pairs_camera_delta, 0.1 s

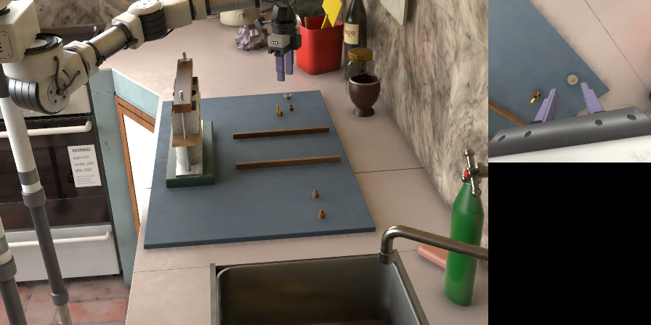R 114 -249 1868, 5 88 47, 47 -44 76, 44. Base. Camera 767, -6 -88 -48

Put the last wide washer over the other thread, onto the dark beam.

position x=+7 y=+17 z=+14 rotation rx=+0.1 ry=-0.8 rz=-0.7 | base forward=+0 left=+0 turn_left=+0.0
